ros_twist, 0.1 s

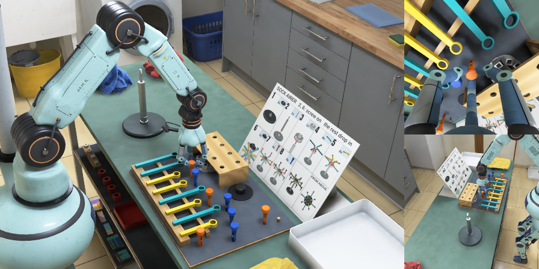R 461 30 84, -1 1 -100, 97 23 0, 19, tips 0 -18 147, 15 9 147, -15 9 146. Base. Camera -156 -1247 1158, 38 74 -56, 89 -46 0

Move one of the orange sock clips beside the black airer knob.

twist: {linear: {x: 0.002, y: -0.001, z: 0.140}, angular: {x: 0.00, y: 0.00, z: 0.00}}
gripper: {position: 0.004}
thumb: {thumb_x: 0.000, thumb_y: 0.000, thumb_z: 0.000}
index: {index_x: 0.000, index_y: 0.000, index_z: 0.000}
middle: {middle_x: 0.000, middle_y: 0.000, middle_z: 0.000}
cmd_vel: {linear: {x: 0.000, y: 0.000}, angular: {z: 0.00}}
